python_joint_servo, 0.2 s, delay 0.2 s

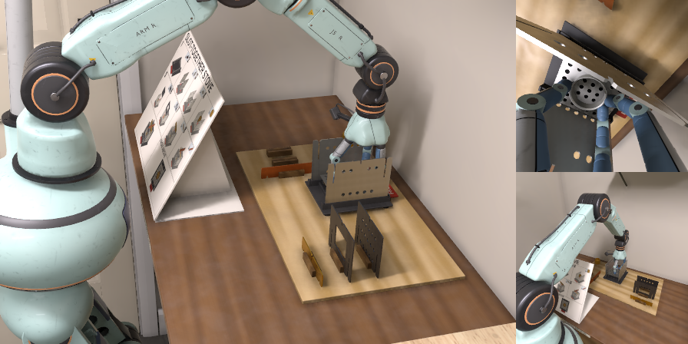R joints 7 49 76 2 51 -3, 589 -70 883, -3 1 -100, 100 -8 -3, 37, tips 0 -57 149, 9 8 147, -9 7 147. Torso joints 302. Base. Camera -74 -1288 1697, 28 81 -51, 95 -32 1
arm.servo_j([0.119, 0.861, 1.320, 0.026, 0.883, -0.053])
arm.gripper.move(0.037)
arm.move_thumb(0.000, -0.057, 0.149)
arm.move_index(0.009, 0.008, 0.147)
arm.move_middle(-0.009, 0.007, 0.147)
torso.move(0.302)
base.move(0.000, 0.000, 0.000)

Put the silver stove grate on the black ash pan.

arm.servo_j([0.119, 0.873, 1.313, 0.027, 0.878, -0.054])
arm.gripper.move(0.022)
arm.move_thumb(0.000, -0.048, 0.149)
arm.move_index(0.007, 0.003, 0.145)
arm.move_middle(-0.007, 0.001, 0.145)
